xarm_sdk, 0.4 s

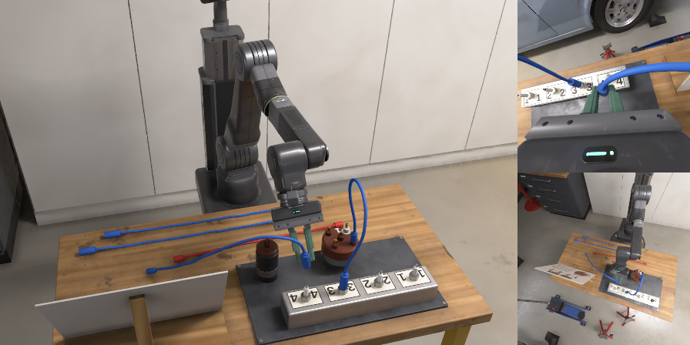R 719 27 153, 58 7 -81, -9 -99 -15, 18. Base. Camera 1556 -281 1043, -78 19 -59, 23 97 0
arm.set_servo_cartesian([718.8, 27.3, 153.5, -169.6, -34.7, -11.0])
arm.set_gripper_position(138)
base.move(0.0, 0.0, 0.0)

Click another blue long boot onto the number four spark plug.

arm.set_servo_cartesian([758.5, 21.3, 147.7, -180.3, -39.8, 0.7])
arm.set_gripper_position(0)
base.move(0.0, 0.1, 0.0)
